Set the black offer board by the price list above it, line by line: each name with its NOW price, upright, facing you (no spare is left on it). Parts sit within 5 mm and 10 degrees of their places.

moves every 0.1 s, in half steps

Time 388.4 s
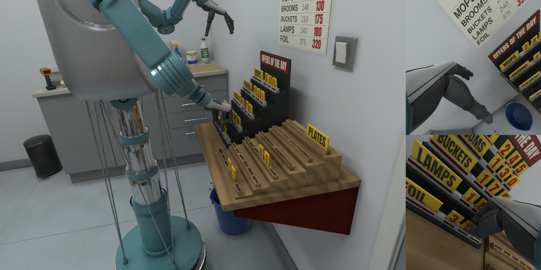C525 R512603490511599501599489505000t515538624i517553626m506544566e476530420 L516518566500600500401500484096t515512623i521394624m504394625e450503612

hold
Rt500503499i500497499
R500502500t499500500i500499500
Rt500499500i500501500
Rt500498500i500501500
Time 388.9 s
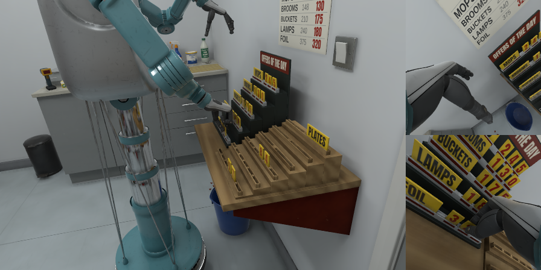C525 R512603490511599501599489505000t515536625i517552626m506544566e475530420 L516518566500600500401500484096t515512623i521394624m504394625e450503612

Rt501498500i500503500
R500498500t501498499i500505500
R500494500t501495499i499513499m500500503
R501490499t500494500i498515499m500500506
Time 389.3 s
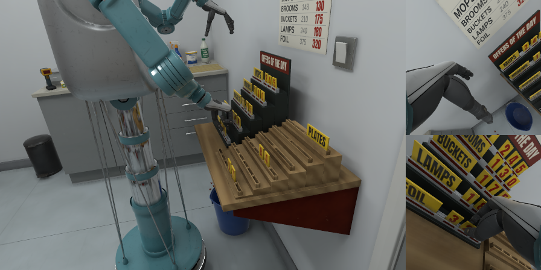C525 R512603490511599501599489505004t516532624i516558626m506544568e476530420 L516518566500600500401500484096t515512623i521394624m504394625e450503612

R500478500t500497500i499508498m500500506e510490493
R499468499t500501500i500501500m500500502
R499466490t500503500m500500502
R499472476m500500502
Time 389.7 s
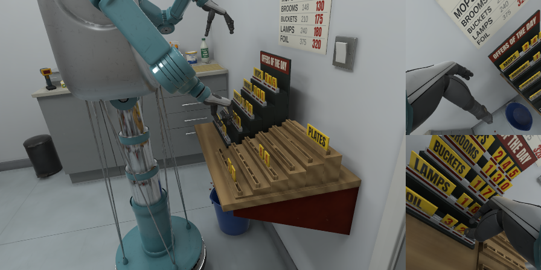C525 R512596488511599501599489505006t515532624i516562625m506543572e477528417 L516518566500600500401500484096t515512623i521394624m504394625e450502612

R500482448
R500492422
R499500404500500503500m500500501e489466416
R498502397e488458415
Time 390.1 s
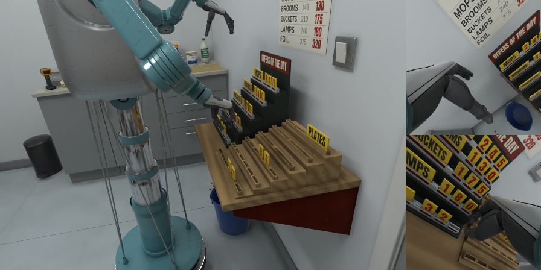C525 R512595471510599501599490505005t515532624i516562625m507543574e476523403 L516518565500600500401500484096t515512623i521394624m504394625e450502612

R498500394e481454416
R498500394e474454420
R497502392499500501500e471450426
R498504394e470448431
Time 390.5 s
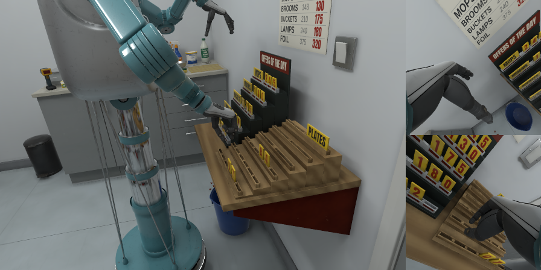C525 R511595449509600501599490505005t515532624i516562625m507543574e471513386 L516517565500600500401500484096t515512623i521394624m504394625e450502612

R498504394e470448440
R498504397499498501500
R498506408
R497510425
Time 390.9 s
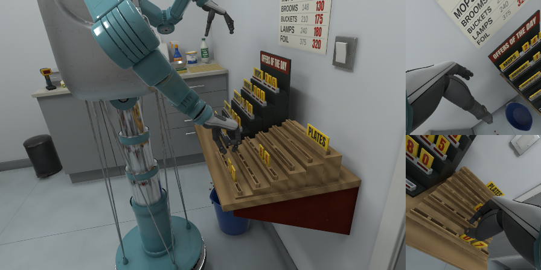C525 R511596428509600501599491506005t515532624i516562625m507543574e464503375 L516518565500600500401500484096t515512623i521394624m504394625e450502612

R498522452
R501534477
R502534493
R501526499
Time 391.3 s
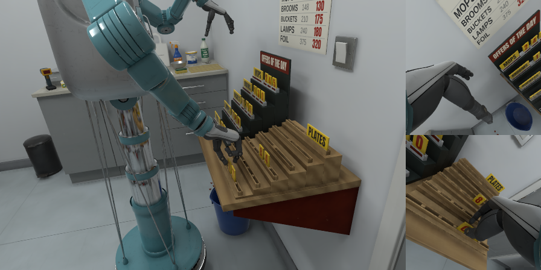C525 R511602423509600501599491506005t515532624i516562625m507543574e462504374 L516518566500600500401500484096t515512623i521394624m504394625e450502612

R500514500
R500506500
hold
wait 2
R500502500t500504500i500496500
